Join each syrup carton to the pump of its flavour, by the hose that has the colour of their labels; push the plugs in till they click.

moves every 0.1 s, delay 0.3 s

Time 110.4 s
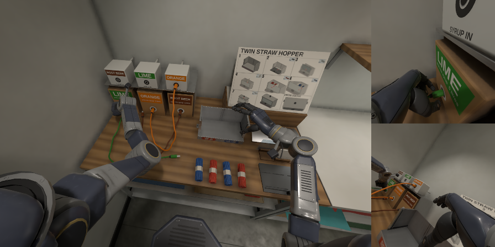C551 R559618352449567555465426558096t515488623i521606624m504606625r487607622l472604602e580630241 L407653403504584554600500493015t515474624i515432625m506457573r490459565l478461559e466610302

L529491488503495500500
L538502494503494500500
L542513498504493500500
L539519501504494500500
L531522502503495500500
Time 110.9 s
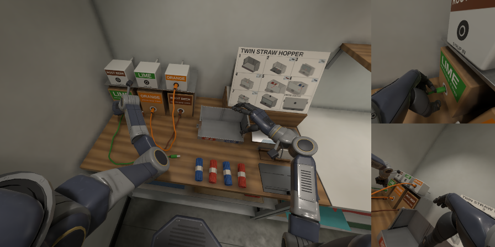C551 R559618352449567555465426558096t515488623i521606624m504606625r487607622l472604602e580630241 L415645398502582557600500497014t515474624i515432625m506457574r490460566l478461560e474613297

L520519503502497500500
L511514502501498500500
L505508501
L501504500
hold
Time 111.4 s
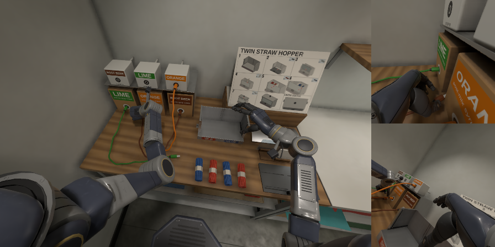C551 R559618352449567555465426558096t515488623i521606624m504606625r487607622l472604602e580630241 L433655399495579561600500507014t515474624i515432625m506457574r490460566l478461560e478615292

L499500499
hold
hold
L498502500
L495505502500501500500
L493508503500502500500
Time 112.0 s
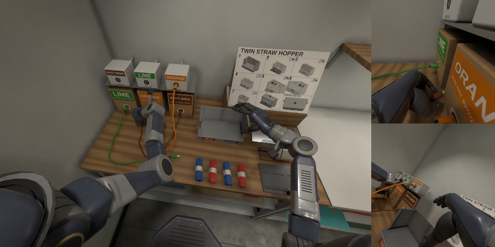C551 R559618352449567555465426558096t515488623i521606624m504606625r487607622l472604602e580630241 L434657400495579561600500508014t515474624i515432625m506457574r490460566l478461560e477615292

L492511503501502499500
L494512502501502499500
L496510500500501500500
L499508499
L500506499t500496500i500504500
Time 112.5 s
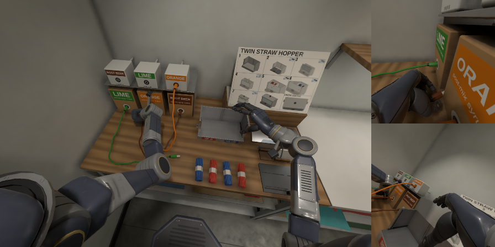C551 R559618352449567555465426558096t515488623i521606624m504606625r487607622l472604602e580630241 L431662401497579562600499506014t515474624i515432625m506457574r490460566l478461560e475615294

L500504499i500505500
Lt499496500i500505500
L500503499t499496500i500506500
L500503499t499496500i500506500
Lt499496500i500506500
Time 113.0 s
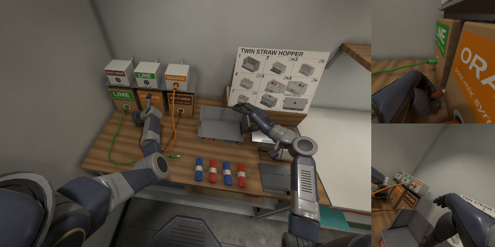C551 R559618352449566555465426558096t515488623i521606624m504606625r487607622l472604602e580630241 L431665402497579562600500505010t516471624i515435626m506457574r490460566l478461560e473615294

Lt499500500i500504499
Lt501485495i503517494m500500499r500500499l500500499
Lt503470487i506531485m500500497r500500497l501500497
Lt504460479i508539477
L500502498m500500497r500500497l501499497
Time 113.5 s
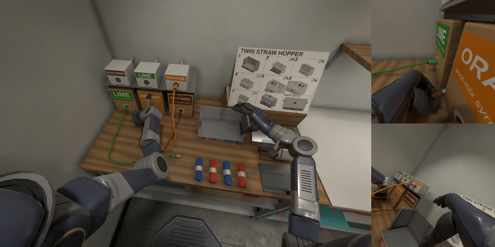C551 R559618353449566555465426558096t515488623i521606624m504606625r487607622l472604602e580630241 L430665402497578562600500505006t516469625i515439626m506457574r490460566l478461560e473615295

L500500496m500500497r500500497l501499497
L499498493i508539477m500500497
L498493489t505463481m500500497r500500497l500500498e508502493
L497487486t504468485i507535481m500500497l500500498
L497483482t503475490i505528487m500500497r500499497l500500498
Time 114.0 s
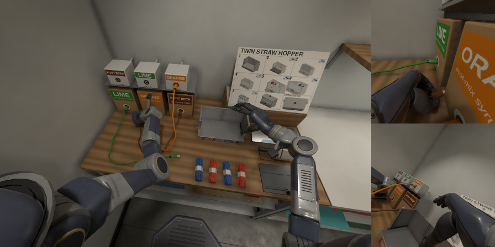C551 R559618352449567554465426558096t515488623i521606624m504606625r487607622l472604602e580630241 L431665401497579562600500505002t516466624i516440626m507457569r490460561l479460555e473615294

L496480479t502483494i504521492m500500497r500499497l500499498
L495478480i503520492m500500497l500499498
L493476482499501500500r500499498
L491473486498502500500t503482494m500499498l500499499
L489472489498502500500r499499499
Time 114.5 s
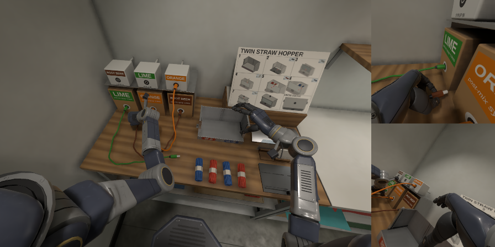C551 R559618352449566555465426558096t515488623i521606624m504606625r487607622l472604602e580630241 L429657392497579562600500505003t515467624i518440626m507456565r490459557l479460552e477619286

L488470492498502500500m500499499r499498499
L488469494498503500500
L487468495498503500500
L486468496498503500500
L486469496497503501500
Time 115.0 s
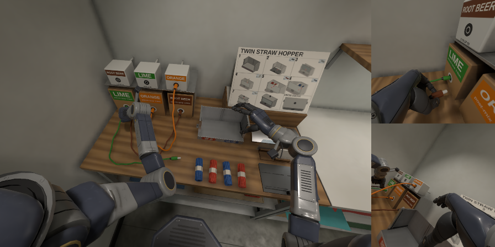C551 R559618352449567555465426558096t515488623i521606624m504606625r487607622l472604602e580630241 L424642386499581559600500501005t515467624i515440626m507455562r490457556l478458551e479620283

L487469497497503501500
L486469499498503500500e502485520
L486469502498504500500
L486471505497504500500
L487473509498503500500
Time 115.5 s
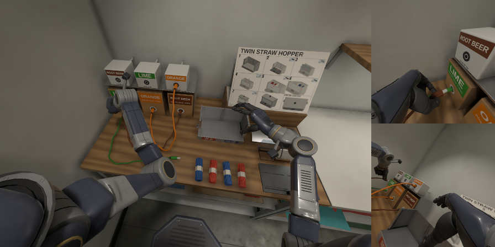C551 R559618352449567555465426558096t515488623i521606624m504606625r487607622l472604602e580630241 L418626384502583555600500495005t516468624i516441626m507455562r490457555l478458551e479615290

L488475512498503500500
L489478514498502500500
L492483514499502500500
L495488512
L497492510500501500500t502480493
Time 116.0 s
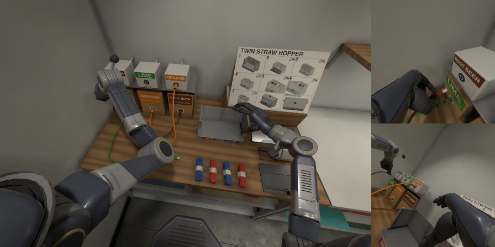C551 R559618352449567555465426558096t515488623i521606624m504606625r487607622l472604602e580630241 L411611389506586551599500489005t516468624i516441626m507455562r490457555l478458551e477605303

L499495507t501481493
L500498504
hold
L500499500
hold
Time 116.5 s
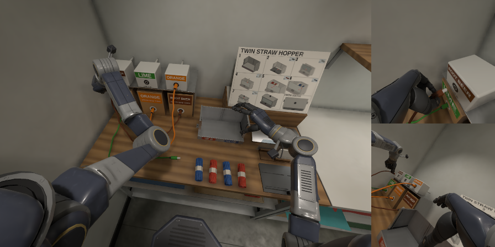C551 R559618352449567555465426558096t515488623i521606624m504606625r487607622l472604602e580630241 L409606395507586550599500487005t517468624i516441626m507455562r490457555l478458551e474599309

hold
hold
hold
hold
hold
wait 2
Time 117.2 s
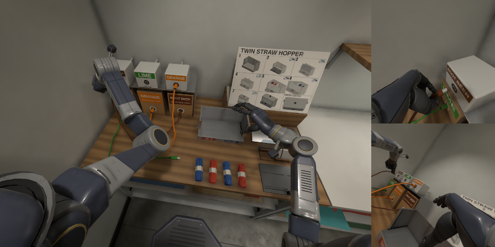C551 R559618352449567555465426558096t515488623i521606624m504606625r487607622l472604602e580630241 L409606396507586550599500487005t517467624i515440626m507455562r490457555l478458551e474598309

hold
hold
hold
L499499499499500500500
hold
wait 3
